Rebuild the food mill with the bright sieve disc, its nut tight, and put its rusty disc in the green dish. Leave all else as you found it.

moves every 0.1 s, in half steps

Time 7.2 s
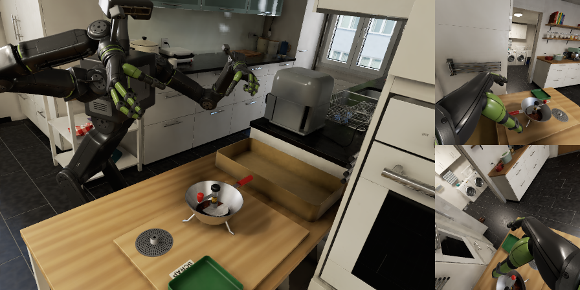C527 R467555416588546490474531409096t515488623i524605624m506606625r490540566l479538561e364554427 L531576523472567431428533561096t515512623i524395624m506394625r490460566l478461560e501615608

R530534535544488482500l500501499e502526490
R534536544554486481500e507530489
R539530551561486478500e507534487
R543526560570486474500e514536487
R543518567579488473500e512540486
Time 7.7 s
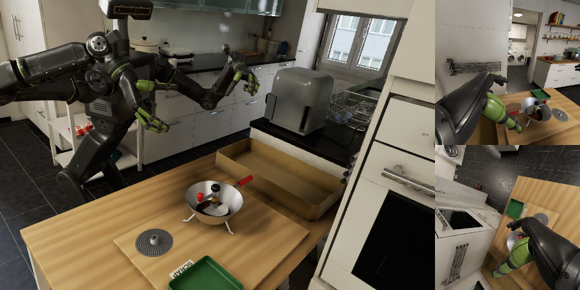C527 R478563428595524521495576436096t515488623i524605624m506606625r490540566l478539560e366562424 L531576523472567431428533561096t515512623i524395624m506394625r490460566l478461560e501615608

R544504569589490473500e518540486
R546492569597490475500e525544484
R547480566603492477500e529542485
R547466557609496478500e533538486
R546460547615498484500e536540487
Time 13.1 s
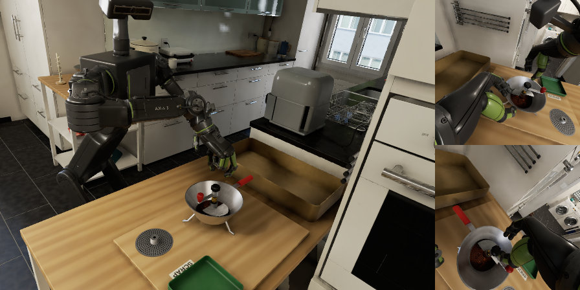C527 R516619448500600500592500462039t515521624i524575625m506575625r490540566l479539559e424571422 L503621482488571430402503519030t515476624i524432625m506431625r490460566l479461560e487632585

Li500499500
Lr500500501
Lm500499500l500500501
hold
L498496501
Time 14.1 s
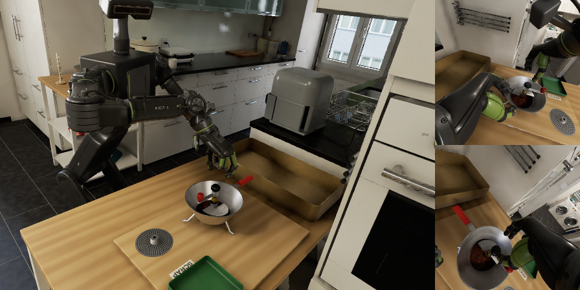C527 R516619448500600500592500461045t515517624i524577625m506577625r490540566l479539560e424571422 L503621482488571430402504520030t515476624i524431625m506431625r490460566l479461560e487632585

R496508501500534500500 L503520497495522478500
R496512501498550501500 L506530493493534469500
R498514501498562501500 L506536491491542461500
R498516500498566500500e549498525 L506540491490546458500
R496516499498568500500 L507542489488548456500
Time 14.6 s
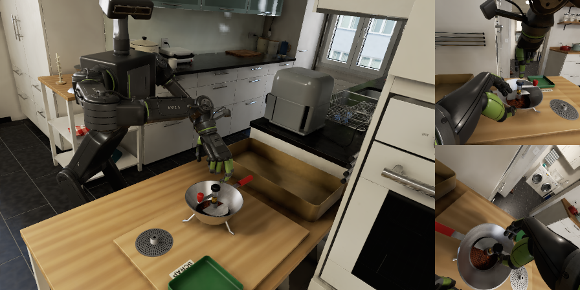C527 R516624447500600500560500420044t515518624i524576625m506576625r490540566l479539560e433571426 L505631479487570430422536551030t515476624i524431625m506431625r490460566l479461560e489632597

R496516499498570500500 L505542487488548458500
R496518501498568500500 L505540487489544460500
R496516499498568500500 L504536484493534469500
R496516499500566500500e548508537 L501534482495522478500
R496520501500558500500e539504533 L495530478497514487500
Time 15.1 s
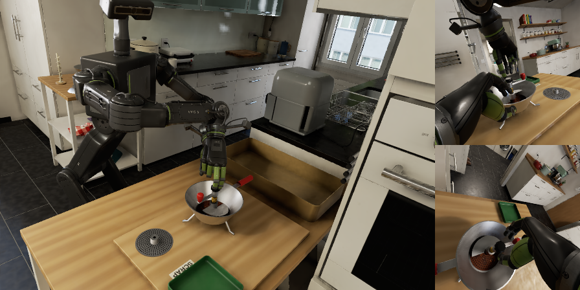C527 R515629446500600500502500400044t515518624i524576625m506576625r490540566l479539560e446574435 L506641474485570430455558568030t515476624i524431625m506431625r490460566l479461560e496623601

R496522501498548500500e537500532 L494528476497506495500
R496524501498538500500e527496525 L494522476499502498500
R498524501500526500500e523492522 L491524477
R498514501500514500500 L495514486
hold
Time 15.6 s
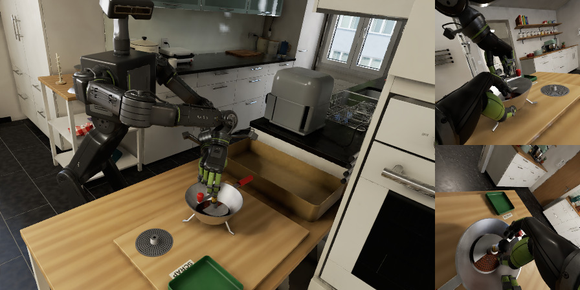C527 R515635446500600500476500403044t515518624i524576625m506576625r490540566l479539560e452573440 L505647468485570430457559569030t515476624i524431625m506431625r490460566l479461560e495624594

hold
L497496503
Rt500506500i500494500m500494500 Lt500494500i500505500m500505500
R499498504t500512500i500488500m500488500
R501500504500496500500i500488500m500488500 Li500505500
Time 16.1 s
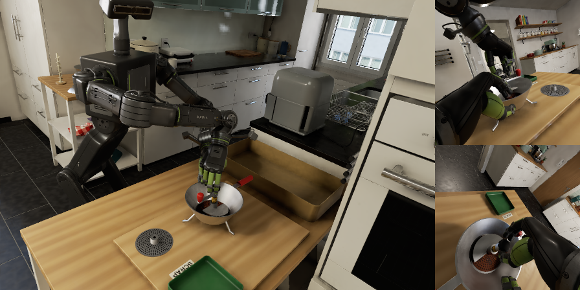C527 R515635446500600500476500403029t515524624i524569626m506568626r490540566l479539560e452573440 L505647468485570430457559569021t515471624i524435625m506435625r490460566l479461560e495624594

R501500504500476500500t500511500i500489500m500489500 Lt500495500i500505500m500505500
R500498502500450500500t501500500i500499500m500499500 Lt500496500i500505500m500505500
R498500501502420500500t501512497i499495498m500494497r500500498l500500499 Lt500496500i500505500m500505500
R498500501502396500500t502525491i498489496m500489494r500500497l501500497e429488445 Lt500495500i500506500m500505500
R496500501502386500500t502533486i498484494m499484492 Li500505500m500505500
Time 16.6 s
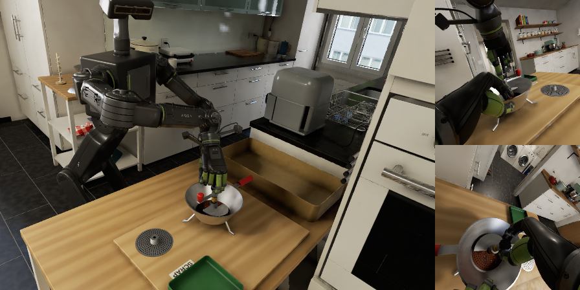C527 R515635447500600500541500409022t517527624i524565625m506565625r490540564l479539558e442571432 L505647468485570430457559569008t515465625i524442626m506442625r490460566l479461560e495624594

R496500501502384500500t501532487r500500497e412496447 Lt500495500i500506500m500505500
R496498501502386500500t500532487i497483494m499483493r500500497l501500497 Lt500495500i500506500m500505500
R496498501502390500500e428496467 Lt500495500i500505500m500505500
R496500501502404499500r500500497 Lt500496498i499503498m500502499
R496500499502420499500r500501497l500500498 Lt501483493i497509496m499506496r500500498l500500498
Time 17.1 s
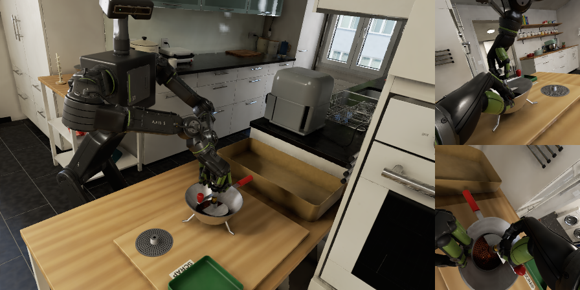C527 R515635447500600500599500483021t517528624i523565625m505565625r490540560l479539555e423570422 L505647468485570430457559569000t515461625i524446626m507447625r490460566l479461560e495624594

R498500500502428500500 Lt503472486i496514493m499511493r500500497
R498500500502430500500 Lt504468484i496517492m499514492l501500497
R498500500502432500500t499532487r500501498l500501498 Li496518491r500500497l501499497
R498498500502432500500 Li495518492r500500497
R498498501502428500500e521548505 Lt506469484i495513494m503514492r500500497l501500498e503498497
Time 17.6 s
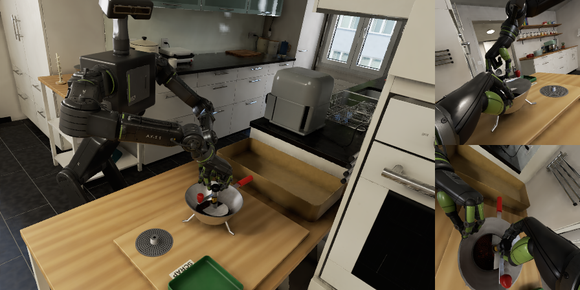C527 R515635446500600500592500539021t516528624i523564625m505565625r490541557l479540552e421574421 L504647468484570430457559568000t513459624i523450624m501448625r490460562l479460556e495624594

R500498500502420500500t499531487r500501499l500501499e538566514 Lm504514491r500500497l500500498
R500498500502412500500e553572526
R500498500502402500500 Lr500499497l500500498
R500498500501392502500r499501499l500501499
R500498502500402500500 Lt505473486i497512494m501513492r500499497l500499498
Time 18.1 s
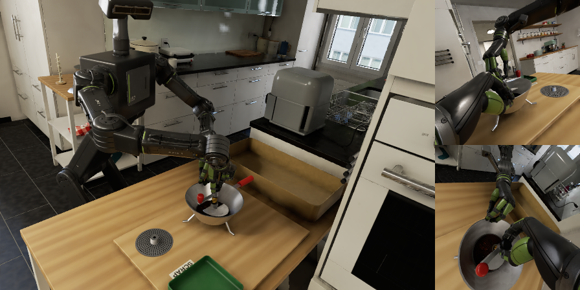C527 R515635446500600500522500597021t515528624i523564625m505565625r490542556l478541551e437587429 L504647468484570430457559568000t514459624i523450624m504448625r490459558l479460553e495624594

R499496504502424500500e582488558 Lt506470485i496513494m501514492
R499496504500454502500 Lt506470484m501515491r500499498
R499496504500480502500 Ll500499499
Lr499498499
Rt501532487i499485495
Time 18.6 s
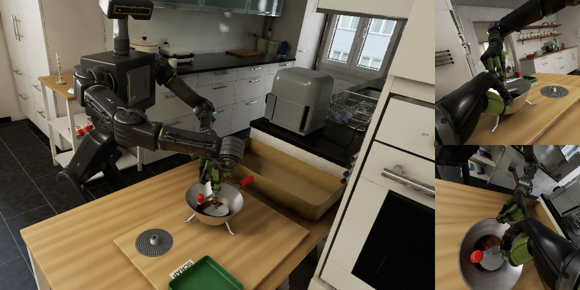C527 R515635446500600501494499600021t514528624i523563625m505565625r490543556l478542550e448585437 L504646468484570430457559568000t514459624i518451624m507448625r490458556l478459551e495624594

Rt501529489i499487496m500484493
Rt500514496i499494498m501492497
R499494504498502500500t501500500i499501500m500501500
R499496504498516500500t501498500i499503500m500503500
R500498502500538500500t501496500i499505500m499505500
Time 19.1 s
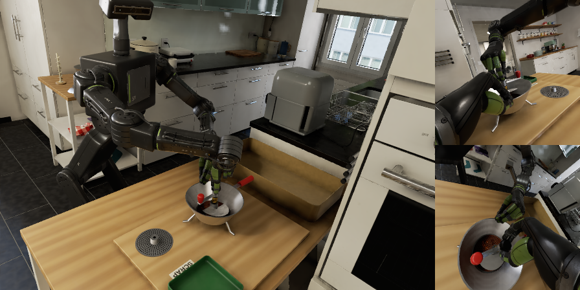C527 R515635446500600500502500600026t513525624i523565625m505567626r490543556l478542550e447585436 L504646468484570430457559568000t514459624i518452624m507448625r490457556l478458551e495624594

R500498502498568500500t501493500i500509500m500508500r500498502l500499501
R499498504498592500500t501494500i500510500m501506500r500498506l501498505e411496443
R497498503498602500500t501497500i500505500m501503500r500500505l501498504
R497498503500600498500t501500500i500501500r500499504l501499506
R499496504500592498500r500500502
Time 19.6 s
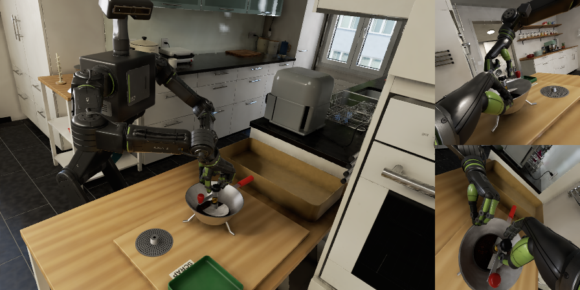C527 R515635446499600499576501565039t515520624i523574625m506574626r490541562l478539556e426584423 L504646468485570430457559568000t514459624i518452624m507448625r490457556l478458551e495624594

R501496504500584498500r500500502l500500504 Lt505469483i502510495m498515490
R501496504498578500500r500500502l500500502
R499498504498574500500r500500502e487478495
R499498504500574500500r500500502l501500501 Lt504470484i499508496
R500498502500576500500r500500502
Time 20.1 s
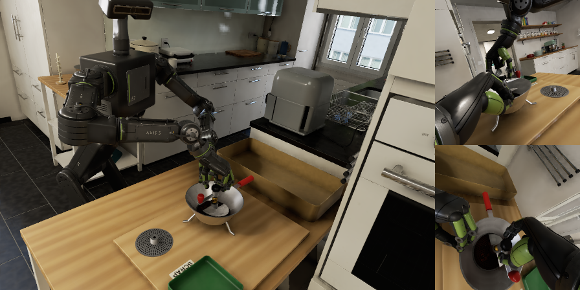C527 R515635447499600500600501500038t515520624i523573625m506574626r490541565l479539559e419579420 L504646468485570430457559568000t514458623i522451624m505448625r490457556l478458551e495624594

R500498502498582500500
R500498502498592500500
R501496502498600500500
R501496502498606500500
R501496502496610499500
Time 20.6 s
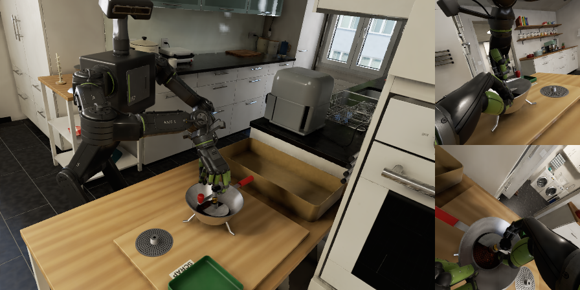C527 R515635447500600500563500422038t515520624i523573625m506574626r490541566l479539560e431581425 L504646468484570430457559568000t514458623i522451624m505448625r490457556l478458551e495624594

R500498502498610500500e588510553
R500498502498610501500 Li499508497
R500498502498610501500e581490564
R499500504500610502500e578462567
R499496504498610501500e571452571 Le500502498
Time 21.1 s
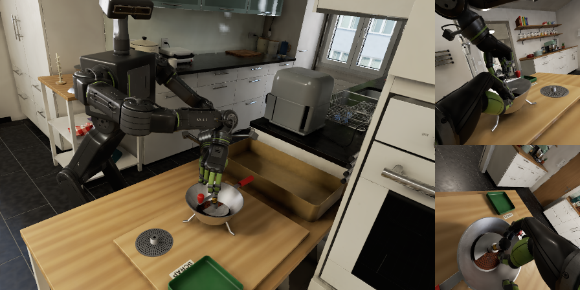C527 R515635447500600500467500406038t515520624i523573625m506574626r490541566l479539560e452579440 L504646468484570430457559568000t514458623i523451624m505448625r490457556l478458551e495624594

R498496501498600501500e557464568 Le501500496
R500494502498578500500e544476556
R500496502499550498500
R498498501500522500500e510498517
hold
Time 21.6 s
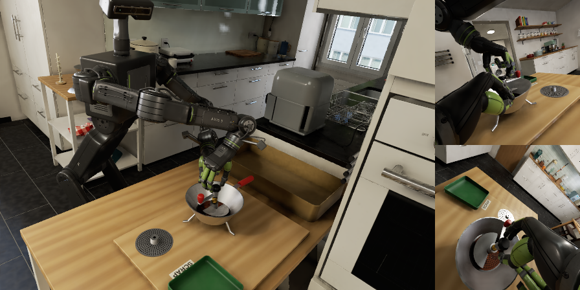C527 R515635447499600500425499434038t515520624i523573625m506574626r490541566l479539560e461573452 L504646468484570430457559568000t514458623i523451624m505447625r490457556l478458551e495624594

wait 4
R500498502
hold
R500498502
Li498507497m500517489
hold
Rt500505500i500496500m501495500
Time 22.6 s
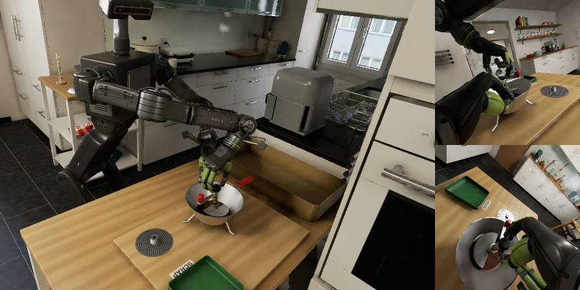C527 R515635447499600500425499434038t515520624i523573625m506573626r490541566l479539560e462573452 L504646468484570430457559568000t514458623i523451624m505447625r490457556l478458551e495624594

R500498500t500512500i500489500m501488500
R502498499500498498500i500489500m500488500e503492505
R502500500500480498500t500500499i500501500m500500499e499482498
R501500502500456500500t501504498i499500499m499499498r500500499l500500499
R500500502500426500500t501513496i499496498m500495497r500500497l500500497e471470466
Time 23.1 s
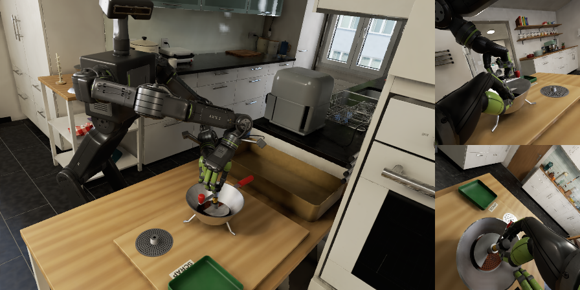C527 R516635447500600500441500419026t516527624i523569625m506568625r490541565l479539559e460570451 L504646468485570430457559568000t514458623i523451624m505447625r490457556l478458551e495624594

R498498500502404500500t501518494i499491497m500491496
R494496500502394500500r500500497
R494498500502394500500t500518495i499491498m500489497r500500497l501501498
R496498501502392500500l501501498
R498498501502392500500r500500497l501501498
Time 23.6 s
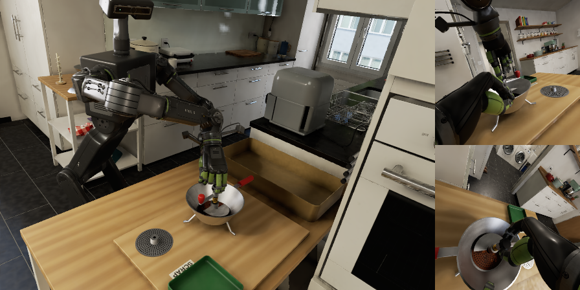C527 R515635447500600500536500407023t517529624i523567625m506567625r490541561l479540555e445563435 L504646468485570430457559568000t514458623i523451624m505447625r490457556l478458551e495624594

R498498501502392500500r500501497l500500498e417498444
R498500501502394500500
R497500503502400500500r500501497l500500498e427506461
R497500503502406500500
R497500503504416501500
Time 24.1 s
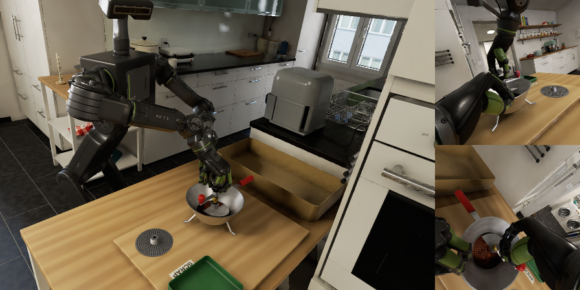C527 R515635446499600499596500473023t516529624i523567625m506567626r490542557l478541552e426564424 L504646468485570430457559568000t514458623i523451624m505447624r490457556l478458551e495624594

R497500503504428501500t499517495m500489496r500501499l500501498
R497500503502434500500e487504495
R497500503502436500500
R500500502504436501500e500542494
R500500502504436501500e505560495
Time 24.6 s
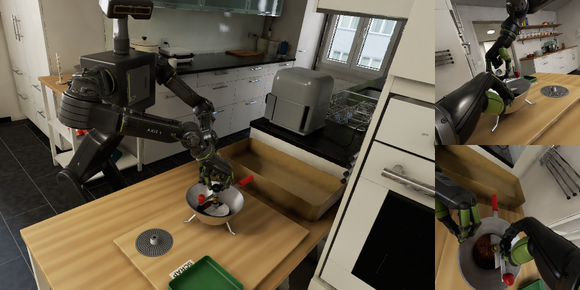C527 R515634446500600499594500534023t514528624i523566625m507567625r490542556l478541551e421569421 L504646468485570430457559568000t514458623i523451624m505447624r490457556l478458551e495624594

R498500501502434500500e516564500
R499498504500424500500t501516495i499494498m499490496r499501499e532568510 Le502500499
R500500502501414502500t502518494i499493498
R500500502501404502500t501513496i500495499m500492497 Lt505471485m499518488
R500498502502396500500t501514496
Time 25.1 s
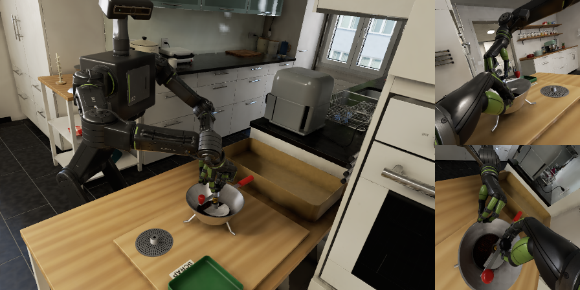C527 R515635446500600500544500590023t514528624i524566625m506567625r489543556l478542551e431582425 L504646468485570430457559568000t514458623i523451624m506447624r490457556l478458551e495624594

R500498502502402500500t501516495i499494498m500491497
R500496502500422500500t501519494i499493498m500490497
R500496502498448500500
R497496503498476500500
hold
